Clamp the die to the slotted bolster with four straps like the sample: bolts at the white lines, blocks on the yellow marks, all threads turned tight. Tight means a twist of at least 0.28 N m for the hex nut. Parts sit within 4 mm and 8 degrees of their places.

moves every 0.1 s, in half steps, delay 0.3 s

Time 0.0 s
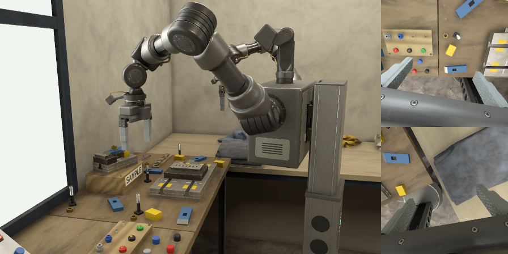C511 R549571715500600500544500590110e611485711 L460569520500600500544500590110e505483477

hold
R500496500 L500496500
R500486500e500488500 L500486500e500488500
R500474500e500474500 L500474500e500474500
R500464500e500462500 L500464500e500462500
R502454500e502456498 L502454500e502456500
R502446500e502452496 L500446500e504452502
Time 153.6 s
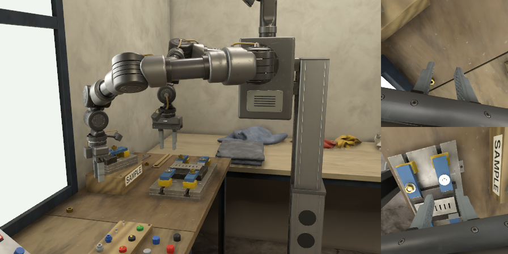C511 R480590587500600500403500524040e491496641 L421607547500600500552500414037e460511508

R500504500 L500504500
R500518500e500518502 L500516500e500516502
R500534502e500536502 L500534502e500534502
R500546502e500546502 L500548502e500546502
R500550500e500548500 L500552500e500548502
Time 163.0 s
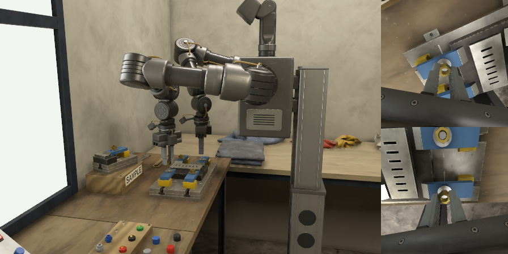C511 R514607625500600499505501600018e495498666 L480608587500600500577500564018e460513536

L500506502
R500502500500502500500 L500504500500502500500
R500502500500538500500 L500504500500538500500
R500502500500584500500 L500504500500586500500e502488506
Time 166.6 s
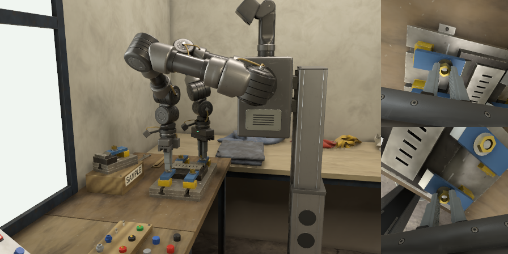C511 R515610625500600500443500582018e494497663 L480611587500600500523500597018e465497546

hold
hold
R500502502500496500500 L502500498500496500500
R498504502500460500500 L498502500500460498500
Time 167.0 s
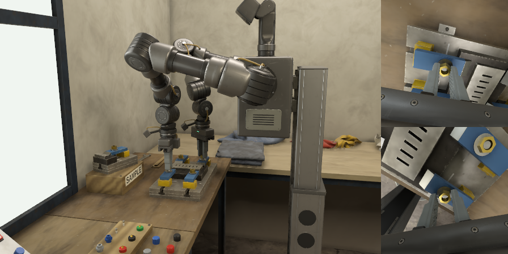C511 R515609624500600499443500582030e495496664 L480610587499600500523500597029e465496546

R498502500500414500500e502502496 L498502500500412498500
R500500500502388500500 L500502500500388500500
R502500500502380500500 L502500500500382500500e496512494
R502500500500380500500 L502500500500380500500
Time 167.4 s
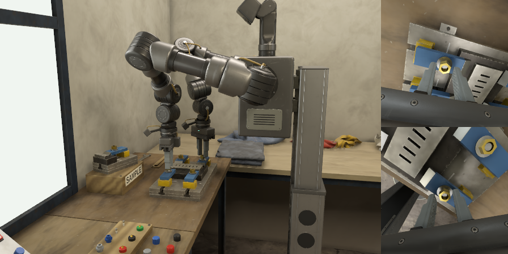C511 R515609625500600499427500568030e495496664 L480609587500600500502500600030e465497545

R500502502500382500500 L500500500500380500500
R500502500500378500500e498506502 L500502502502378500500
R500502498500378500500 L500502500502380500500
R500500498500382500500 L500502498500382500500e496512496
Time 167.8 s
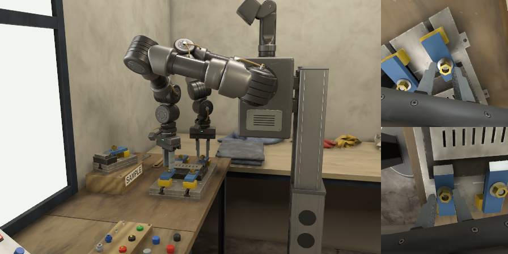C511 R515609625500600500401499487030e494498665 L480610587500600500424500565030e463501543

R502500500500380500500 L502500500500378500500
R500500502500380502500e500502500 L502500502500380500500
R500502502500378502500 L500502502500380500500
R500500500502380500500 L498502500500380500500
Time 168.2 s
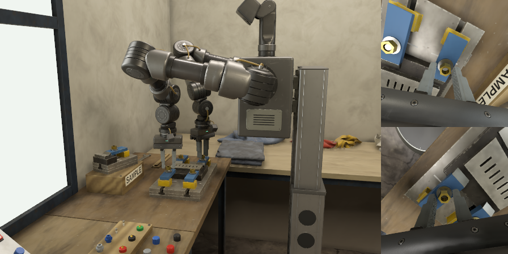C511 R515610624500600500448500414030e494500666 L480610587500600500402500481030e462504541

R500500498502382500500e500504502 L500500500502380500500e494512492
R500500498500380500500 L500500498502380500500
R502502500500378500500 L502500500500380500500
R502502502500378500500e500504504 L500502500500378500500e498514496
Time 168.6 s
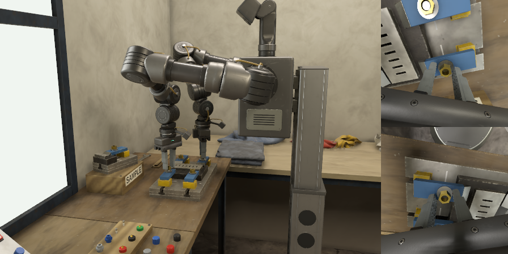C511 R515610625499600500535500406030e494500666 L480610587500600500454500411030e461508539

R500500502500380500500 L500502502500380500500
R498500500502382500500 L500500500500382498500
R500500498502380500500e498506502 L500500500502380500500e496514494
R500500498500380500500 L500500500500380500500
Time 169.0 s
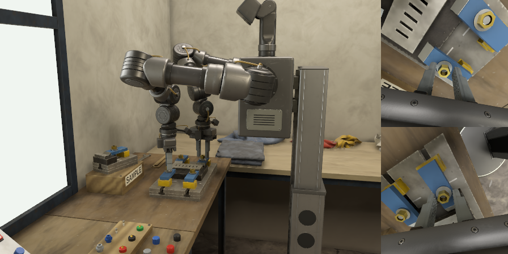C511 R515610625499600500595501469030e494502667 L480611587499600500541500409030e460511538

R500500500500382500500e500504504 L500500500500382500500
R500502502500394500500 L500502500500394500500
R500502500500412500470 L500502500502412500470
R500500500500444500500 L500500500500444500500
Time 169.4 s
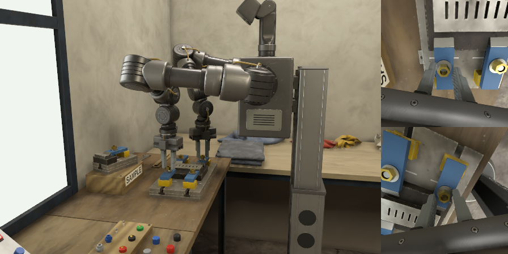C511 R515610624499600500589501546030e494503668 L480611587500600500593500465030e460513537

hold
hold
R502500500 L502500500500500500500
hold
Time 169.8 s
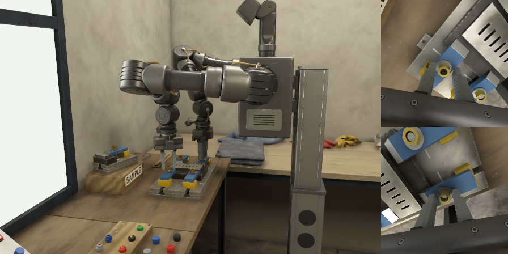C511 R515610625499600499542501591022e494504669 L480611587499600500596501529019e460516536

R502500500500502500500 L500500500500504500500e500496500
R500500500500540500500e500492494 L500500500500540500500e502490502
R500500500500588498500 L500500500500588500500
R500500500500614498500 L500500500500614500500
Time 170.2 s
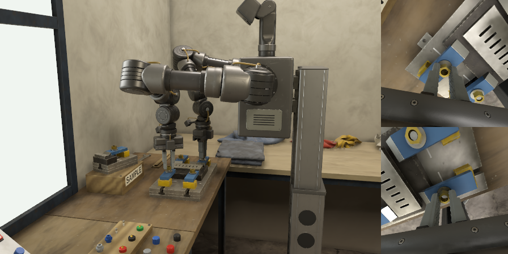C511 R515610625499600499543501590018e494504669 L480611587499600500596501528018e460516536

R502500500500618500500e500494494 L500500500500618500500e502482506
R502500500500620500500 L500500500500620500500
R502500500498622500500 L500500500500622502500
R502500498498620500500e500494498 L500500500500620502500
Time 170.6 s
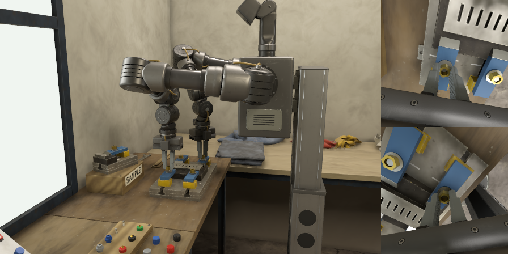C511 R515610625499600500593501537018e494503668 L480611587500600500589500455018e460513537

R502500498498618498500 L500500500500618502500
R500500500500618498500e502492496 L500500500500618500500e504482510
R500500500500620500500 L500500500500620500500
R500500500500620500500 L500500500500618502500
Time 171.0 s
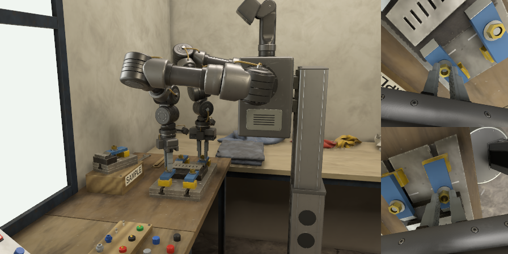C511 R515611625499600500587501450018e494502667 L480611587500600500521500402018e460511538

R502500500498620500500e500494498 L502500500500620502500e504484508
R502500500498620500500 L502500500500620500500
R500500498498620500500 L500500500500622500500
R500500498500620500500e500494494 L502500500500620500500e504484508
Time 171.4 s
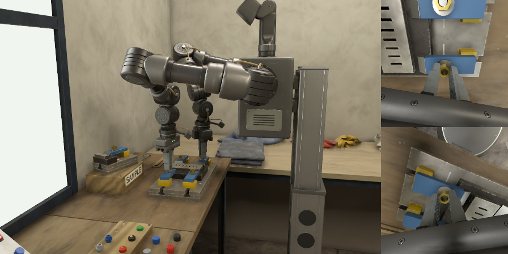C511 R515611625499600500515500401018e494501666 L480611587499600500437499423018e461507540

R500500500500620500500 L502500500500618498500
R500500500500618500500e502494492 L502500500500618498500
R500500500500620500500 L502500500498620498500
R500500500500622500500 L502500500498622500500e506482512
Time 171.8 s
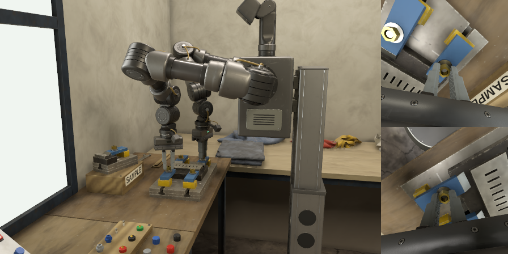C511 R515611624500600500440500420018e494500666 L479611587499600500400499491018e462504542

R500500502500618500500 L502500500500618500500
R500500502500580500500e502494492 L502500500500580498500
R500500500500532502500 L502500500498532498500
hold
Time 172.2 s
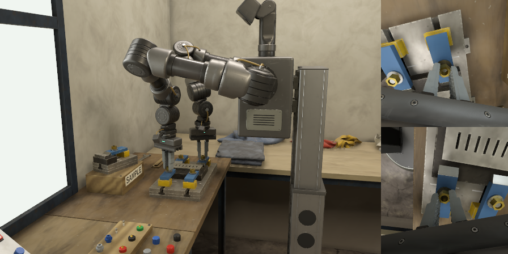C511 R515611624500600499400500507018e494499665 L479611587499600500439499579018e464500544

hold
hold
R500500500500500500512 L502500500500500498512
hold
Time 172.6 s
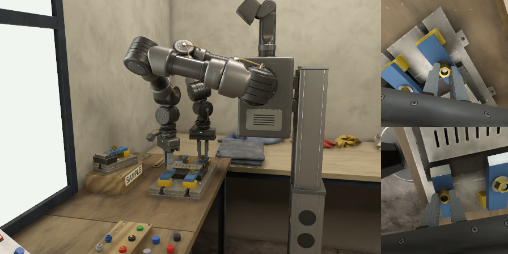C511 R515611624499600500402500521018e494498664 L479611587499600500450500587018e464500545

hold
hold
R500500500500496500500 L500500500500496500500
R500500500500460500500 L500500500500460500500
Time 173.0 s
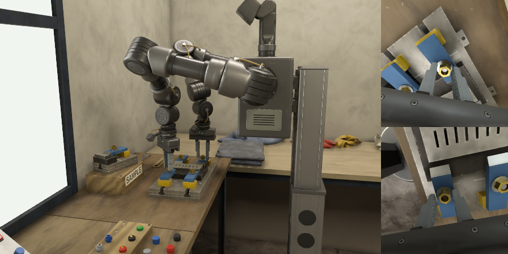C511 R515611624500600500402500521030e494498664 L480611587500600500451500587030e464500544

R500500500500414500500 L500500500500412500500e496506492
R500500500500386500500 L500500500500386500500
R500500500500380500500 L500500500500380500500
R500500500500380502500e500502500 L500500500500380500500e494514490
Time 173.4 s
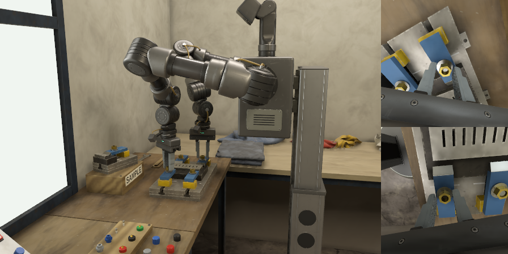C511 R515611624500600500400500490030e494499665 L480611587500600500426500567030e463501544

R500500500500380502500 L500500500500380500500
R502500500502380500500 L500500500502380500500
R502500500502378500500e500504502 L500500500502378500500e494512492
R500500500500378500500 L500500500500380500500
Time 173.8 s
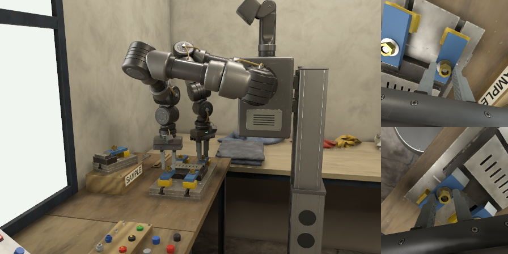C511 R515611625499600499445499416030e494500666 L480611587500600500401500485030e462504542

R500500500500380500500 L500500500500382500500
R500500500500382500500e500502502 L500500500500382500500
R500500500500380500500 L502498500500380500500
R500498500500380500500 L502500500500378500500
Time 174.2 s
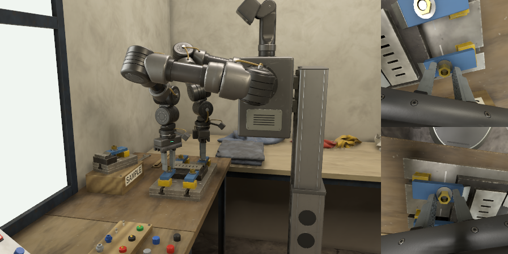C511 R515611625500600500532500405030e494502667 L480611587500600500450500413030e461508540

R500498500500382500500e500504502 L500500500500380500500e500512498
R500500500500380500500 L500500500500380500500
R500500500500380500500 L500500500500380500500
R500500500500380500500e500504502 L500500500502382500500e498514494
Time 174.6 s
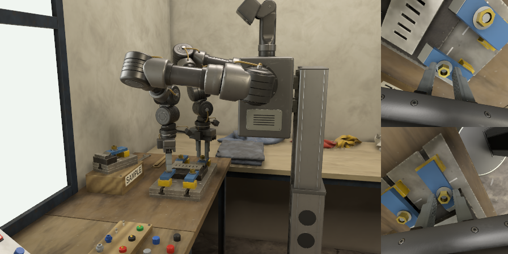C511 R515611624500600500594500465030e494502667 L480611587500600500537500407030e460511538

R500500500500382500500 L500500500502384500500
R500500500500406500500 L502500500500406498500
R502500500500438500470 L500500500500436498470
R500500500500468500500 L500500500500468500500
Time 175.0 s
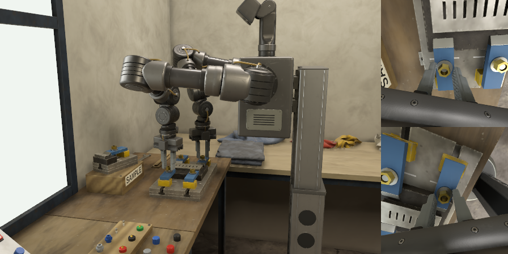C511 R515611625500600500591500542030e494503668 L479611587499600500592501460030e460513537

L500500500
R500500500 L500500500500498500500
L500500500500502500500
L500500500500538500500e502490504
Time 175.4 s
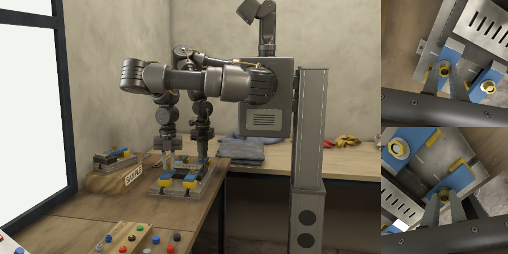C511 R515611624500600499567500574018e494504669 L480611587500600500600500499018e460516536

R500500500500502502500 L500500500500582500500
R500500500500540502500e500494492 L502500500500606500500
R500500500500588500500 L502500500500612502500
R500500500500614500500 L502500500500612500500e502484506
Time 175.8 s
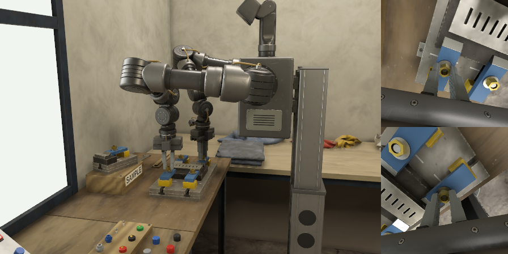C511 R515611624500600500568501574018e494504669 L479611587500600500596500471018e460514537

R500500500500618500500 L500500500498612500500
R500500500500618500500e500492494 L500500500498612500500
R500500500500620500500 L502500500500612500500
R500500500500620500500 L502500500500612500500e504482508
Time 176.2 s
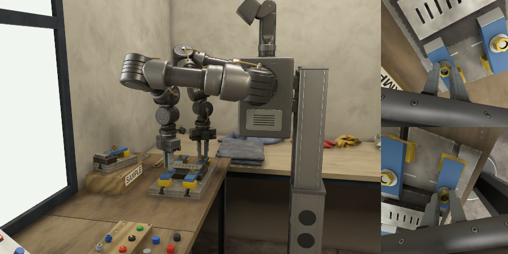C511 R515611624500600500600500508018e494503668 L480611587500600500543500410018e460511538

R500500500500620500500 L502500500500612500500
R502500502500620500500e502492490 L502500500500612500500
R502500502500620500500 L502500500500610500500
R502500500500622500500 L502500500500612498500
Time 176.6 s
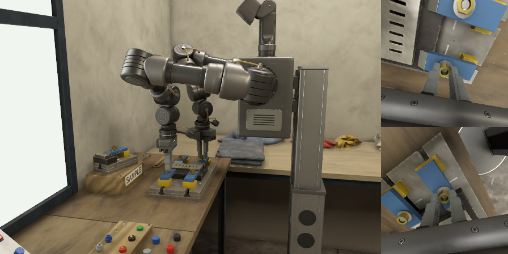C511 R515611624500600499569500427018e494502667 L479611587499600500462500408018e461508540

R502500500500620500500e500496492 L502500500500614498500e504484506
R502500500500618500500 L502500500500610500500
R502500500500618498500 L502500500500610500500
R502500500500620498500e500494498 L502500500498612498500
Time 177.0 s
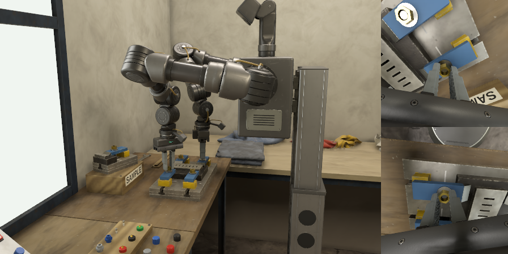C511 R515611625499600500486500401018e494501666 L479611587499600500406500467018e462505541

R502500500498622500500 L502500500498612498500
R502500498498618500500e502494494 L502500498500610500500e506484508
R502500498500620500500 L502500498500612500500
R502500498500618498500 L502500498498612500500
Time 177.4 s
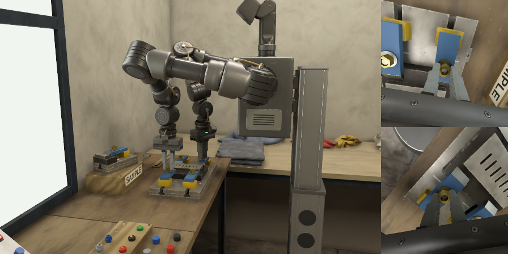C511 R515611625499600500414499449018e494500665 L479611587500600500412500547018e463502543

R500500498498618498500e502496498 L502500498498610498500
R500500500498620500500 L502500500498610498500
R502500500498616500500 L502500500500608500500e508484514
R502500500500578500500 L502500500500574500500
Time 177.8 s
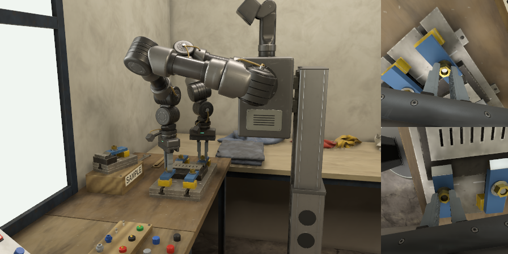C511 R515611624499600500406500535018e494499664 L479611587499600500476500597018e464499545

R500500500500532500500
R500500500 L502500500500506500500
hold
R500500500500500500500
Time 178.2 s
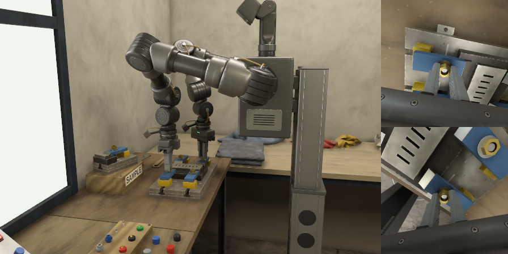C511 R515611624499600500440500580018e494498663 L480611587499600500528500596018e465497547

R500500500500500500512 L500500500498500498512
hold
hold
hold
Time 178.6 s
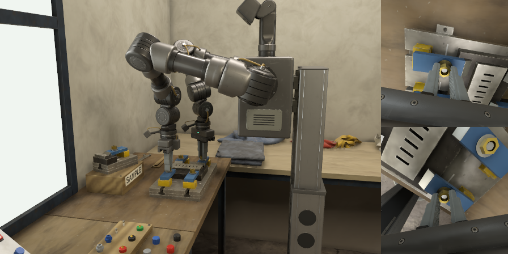C511 R515611624499600500440500580022e494498664 L480611587499600500529500596018e465497547

R502500500500496500500 L500500500500496500500
R502500500500460500500 L500500500502458500500
R500500500500414500500e500502502 L500498500502412500500
R500500500500388500500 L500500500500388500500
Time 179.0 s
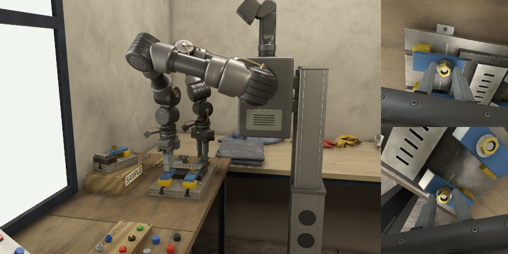C511 R515611625499600500439500580030e494498664 L480612587500600500528500596030e465497547

R500500500502380500500 L500500498500380500500
R500500500502378500500e500504500 L500500500500378500500e492514490
R500500500500378500500 L500500500500380500500
R500500500500378500500e500502504 L502500500502380500500
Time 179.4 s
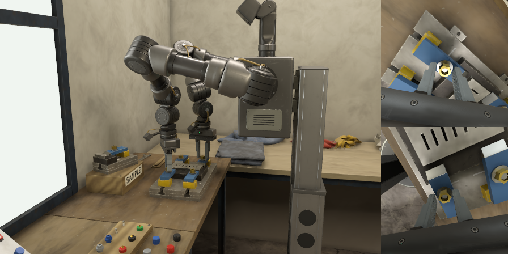C511 R515611625500600500402500518030e494500665 L480611587500600500455500589030e464500544

R500500500500378500500 L500500500502378500500
R500498500500380500500 L500500500500380500500e496512494
R500498500500380500500 L500500500500378500500
R500500500500380500500e500502500 L500500502500380500500
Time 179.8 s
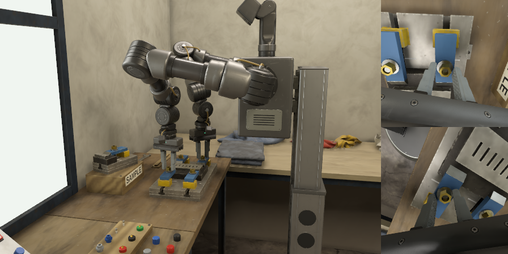C511 R515611625500600500425500434030e494500665 L480611587500600500402500521030e462504542

R500502500500380500500 L500500500500380500500
R500500500500380502500 L500500500502380500500e496512490
R500500500500380500500 L500500500502380500500
R500500500500382500500e500502502 L502500500500382500500
